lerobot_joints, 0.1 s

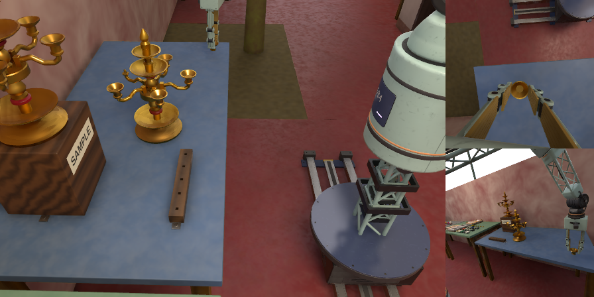R joints 43 63 81 0 35 -32, 703 -619 82, 1 0 -100, 20 98 0, 48. Torso joints 217. Base. Camera 595 912 784, 3 -74 -67, -100 -4 0
{"j1.pos": 42.7, "j2.pos": 63.4, "j3.pos": 80.8, "j4.pos": 0.4, "j5.pos": 35.4, "j6.pos": -31.6, "grip.pos": 28, "t1.pos": 217.2, "forward.pos": 0.0, "left.pos": 0.0, "turn_left.pos": 0.0}

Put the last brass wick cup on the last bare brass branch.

{"j1.pos": 39.1, "j2.pos": 61.3, "j3.pos": 82.3, "j4.pos": -0.1, "j5.pos": 36.7, "j6.pos": -28.7, "grip.pos": 22, "t1.pos": 217.3, "forward.pos": -0.1, "left.pos": 0.0, "turn_left.pos": 0.0}
